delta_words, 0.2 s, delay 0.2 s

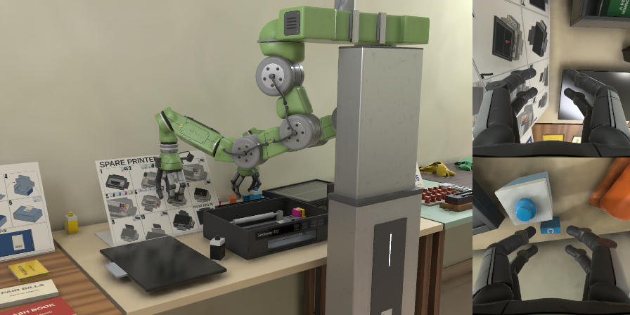R 38 524 2140, -12 96 26, -90 0 -43, 48, tips 18 -32 146, 18 32 146, -18 32 146, -18 -32 147. L -219 418 1644, 0 100 0, 56 0 -83, 48, tips 18 32 146, 18 -32 146, -18 -32 146, -18 31 147. Base. Camera 567, 0 17 99, 100 0 0

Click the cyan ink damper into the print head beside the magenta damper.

R down 10 tipaway 0t500500500i500500500m500500500r500500500 L right 0 open 1t500500500i500500500m500500500r500500500 B500500500
